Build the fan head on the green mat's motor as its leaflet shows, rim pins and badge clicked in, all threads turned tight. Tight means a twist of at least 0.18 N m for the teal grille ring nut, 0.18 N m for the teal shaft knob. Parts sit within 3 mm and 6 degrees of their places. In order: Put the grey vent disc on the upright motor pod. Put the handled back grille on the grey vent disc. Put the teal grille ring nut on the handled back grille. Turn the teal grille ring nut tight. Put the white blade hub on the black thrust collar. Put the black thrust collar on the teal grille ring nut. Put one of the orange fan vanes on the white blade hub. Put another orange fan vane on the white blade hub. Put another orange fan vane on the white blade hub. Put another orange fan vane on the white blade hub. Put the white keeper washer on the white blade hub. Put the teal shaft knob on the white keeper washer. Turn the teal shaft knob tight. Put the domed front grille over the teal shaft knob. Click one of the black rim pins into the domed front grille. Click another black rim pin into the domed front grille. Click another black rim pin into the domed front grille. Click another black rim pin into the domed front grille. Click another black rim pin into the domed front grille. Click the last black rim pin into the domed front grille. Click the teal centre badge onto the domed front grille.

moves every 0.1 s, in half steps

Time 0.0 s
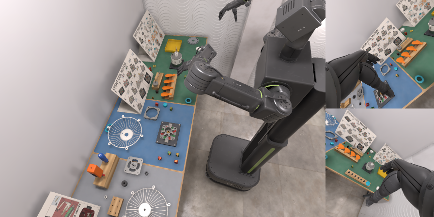C555 R592664530500600500406500534081t513490603i518589604m503590605r489590602l476588586e685624499 L524691443500600500594500466081t513510603i518411604m503411605r489410602l476412586e528620365

R501498497 L501498497
R498502496502498499500
R484516492503490497500
R458544482506476489500
R428580467508458484500e430516567
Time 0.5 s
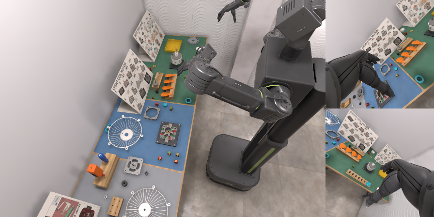C555 R590667529502600501404502529081t513490603i518589604m503590605r489590602l476588586e682625502 L524691442500600500594500466081t513510603i518411604m503411605r489410602l476412586e528620365

R405618448510440481500e404536587
R395652422507426484500e389564593
R399676394502420488500e383594589
R411688368496420495500e383622574
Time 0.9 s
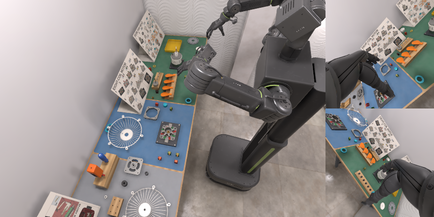C555 R573690519511599508401512490081t513490603i518589604m503590605r489590602l476588586e665634517 L523691443500600500594500466081t513510603i518411604m503411605r489410602l476412586e528620365

R433682350491424504500
R454664346485436511500
R473636355485448515500e450646505
R487604378485462515500e468624491
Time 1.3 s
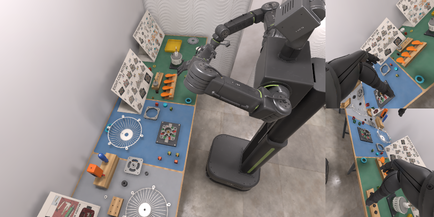C555 R563719494506600505413507452081t513490603i518589604m503590605r489590602l476588586e650658523 L524691443500600500594500466081t513510603i518411604m503411605r489410602l476412586e528620365

R496568411487476512500e486592486
R500536448
hold
hold
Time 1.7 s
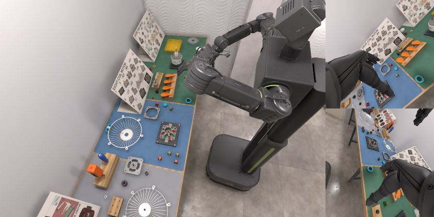C555 R562728483501600500418500443081t513490603i518589604m503590605r489590602l476588586e648670522 L524691443500600500594500466081t513510603i518411604m503411605r489410602l476412586e528620365

hold
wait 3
R502498495
hold
hold
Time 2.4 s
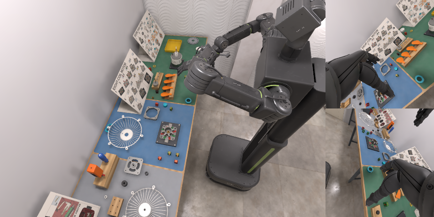C555 R562728483500600500418500443081t513490603i518589604m503590605r489590602l476588586e648670522 L524691443500600500594500466081t513510603i518411604m503411605r489410602l476412586e528620365

hold
B501499499
B504496492
B511491479
B519484465
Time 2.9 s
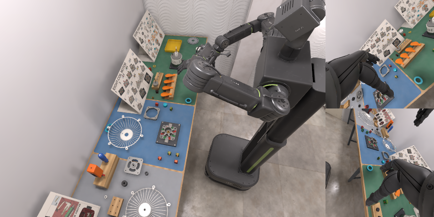C555 R564728486500600500416500445081t513490603i518589604m503590605r489590602l476588586e651670524 L524691447500600500593500463081t513510603i518411604m503411605r489410602l476412586e526620371

B525478452
B530472442
B534468434
B536466428
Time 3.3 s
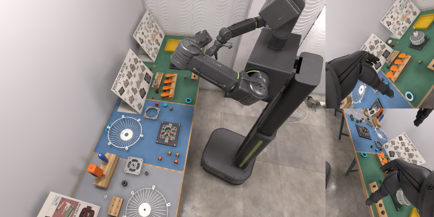C555 R572728512501600500408500460081t513490603i518589604m503590605r489590602l476588586e665670534 L526691480500600500586500448081t513510603i518411604m503411605r489410602l476412586e516620404

B537465426
B537465427
B535467431
R502498496 B532470437
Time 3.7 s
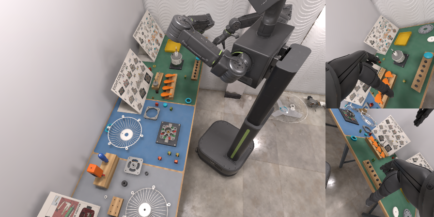C555 R590729542500600499402500481081t513490603i518589604m503590605r489590602l476588586e686670543 L539691521500600499572500431081t513510603i518411604m503411605r489410602l476412586e512620448

B528475446
B522480457
B515487471
B508493485
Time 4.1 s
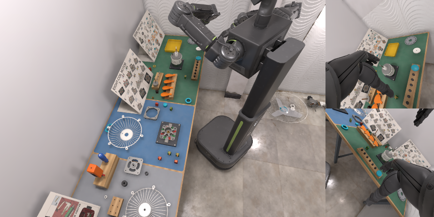C555 R605729558500600499400500494081t513490603i518589604m503590605r489590602l476588586e699670546 L551691544500600499563500422081t513510603i518411604m503411605r489410602l476412586e514620475

B505498492
B510499486
B519497472
B528495458
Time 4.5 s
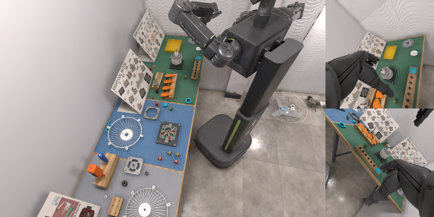C555 R608728561500600500400500499081t513490603i518589604m503590605r489590602l476588586e702670546 L554690549500600500559500419081t513510603i518411604m503411605r489410602l476412586e514620485

B537493446
B543491437
B547489430
B549489427
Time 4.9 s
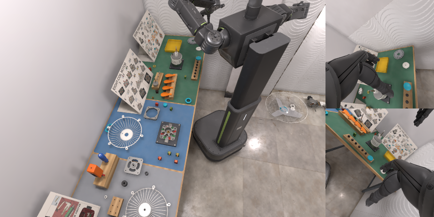C555 R620729577500600499401500514081t513490603i518589604m503590605r489590602l476588586e711670546 L564692574500600499545500411081t513510603i518411604m503411605r489410602l476412586e516621520

B549489426
B547489429
B543490435
B538492444
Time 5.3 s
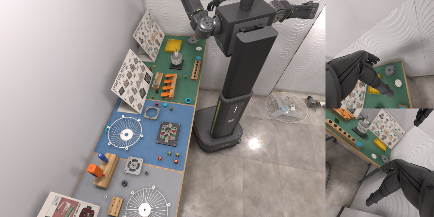C555 R642728594500600499407500538081t513490603i518589604m503590605r489590602l476588586e722670543 L588691605500600500523500403081t513510603i518411604m503411605r489410602l476412586e525620559

B531494455
B522496467
B512498481
hold
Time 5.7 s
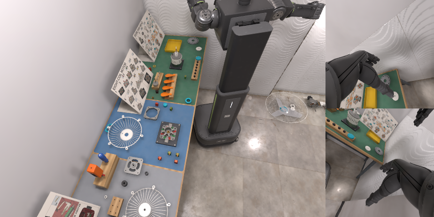C555 R653729600500600499412500547081t513490603i518589604m503590605r489590602l476588586e727669540 L600691617500600499512500401081t513510603i518411604m503411605r489410602l476412586e533620577

hold
hold
hold
hold
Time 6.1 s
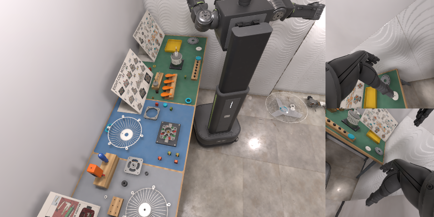C555 R653728599500600500412500547081t513490603i518589604m503590605r489590602l476588586e727670540 L600691615500600500512500401081t513510603i518411604m503411605r489410602l476412586e533620577

hold
hold
L497498494
hold
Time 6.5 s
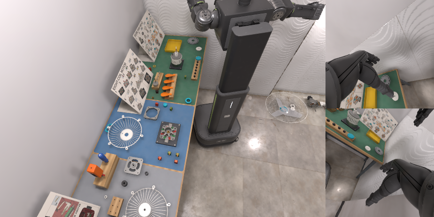C555 R653728600500600500412500547081t513490603i518589604m503590605r489590602l476588586e727670540 L600691616500600500512500401081t513510603i518411604m503411605r489410602l476412586e533620577

hold
hold
hold
Lt500502499i500497498m500499499
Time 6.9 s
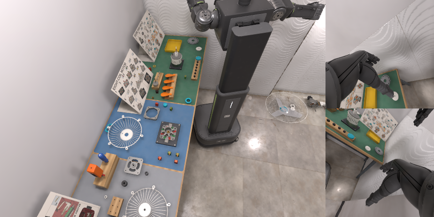C555 R653728600500600499412500547081t513490603i518589604m503590605r489590602l476588586e727670540 L600691616500600500512500401081t513510603i518411604m503411605r489410602l476412586e533620577

Lt500509496i500490495m500493497r500497498l500499499
Lt500515491i500481489m500488493r500492496l499494496
Lt499516489i500483489m500486491r500484490l499489491
Lt498513490i500491492m500486489r500483488l499486488
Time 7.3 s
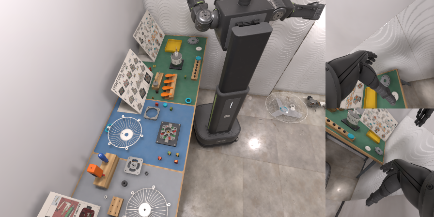C555 R653728600500600500412500547081t513490603i518589604m503590605r489590602l476588586e727670540 L600691616500600500512500401081t513524596i518395596m503400599r489402598l476408583e533620577

Lt500508493i500495494m500489492l498487487
Lt501504496m500493495r500493494
Lt500502498
L496500498t500499501i500502502m500503502r500502502l501502502
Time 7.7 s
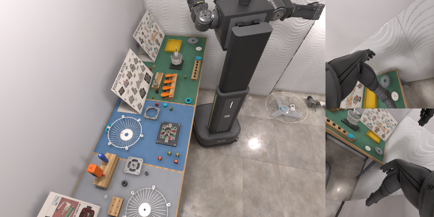C555 R653728600500600500412500547081t513490603i518589604m503590605r489590602l476588586e727670540 L600691616500600500512500401081t513531589i518390590m503389591r489390588l474396571e533620577

L490512503500498500500t500496504i500504504m500506504r500505504
L479528510500496500500i500504504m500506504l501503503
L464552521502492500500t500496503i500504503m500504503r500504503
L451572530502488500500t500497502
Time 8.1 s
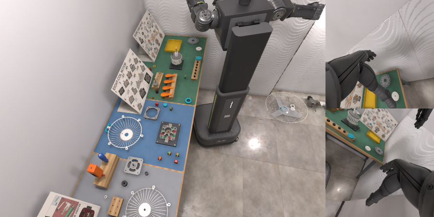C555 R653728600500600500412500547081t513490603i518589604m503590605r489590602l476588586e727670540 L597695618500600500514500401081t513527593i518395594m503395595r489394592l476401577e531623578

L441588537502486500500t500499499i500503501e481552512
L434596541502484500500t500492504i500507503m500503501e481556512
L432600541502484500500t500499501i500499500m500501500e481558510
L430600540502484500500t500493505i500503502m500503501e485564511
